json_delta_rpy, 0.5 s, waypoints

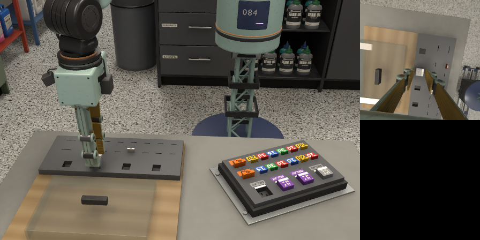R 979 -455 68, 0 0 -100, -100 1 0, 40. Base. Camera 1729 -198 659, -84 -5 -55, -6 100 0

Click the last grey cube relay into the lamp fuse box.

{"arm": {"position": {"x": 0.1, "y": 0.1, "z": -2.2}, "rotation": {"roll": -0.1, "pitch": -0.2, "yaw": 0.0}, "grip": 0.00}}
